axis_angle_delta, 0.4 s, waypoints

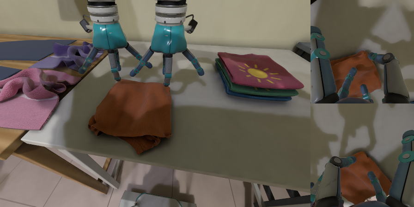R 440 25 62, 0 0 -100, -99 -14 0, 41, tips 0 -27 123, 95 0 109, 0 27 123, -92 0 112. L 448 169 58, -1 2 -100, 94 34 0, 41, tips 0 27 123, 97 0 108, 0 -27 124, -97 0 108. Base. Head 9 46. Camera 157 12 243, 69 10 -72, 15 -99 0

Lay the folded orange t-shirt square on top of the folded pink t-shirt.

right position: 1.0 0.6 -2.5; rotation: 0.27 -0.96 0.01 0.5; gripper: 4.0; thumb: 0.0 0.0 0.0; index: 0.0 0.0 0.0; middle: 0.0 -0.1 0.0; ring: -0.3 0.0 -0.3
left position: 0.5 -0.7 -2.3; rotation: -0.64 -0.77 -0.02 0.7; gripper: 4.0; thumb: 0.0 0.0 0.0; index: -0.1 0.0 0.0; middle: 0.0 0.1 0.0; ring: 0.0 0.0 0.0
base: 0.0 0.0 0.0
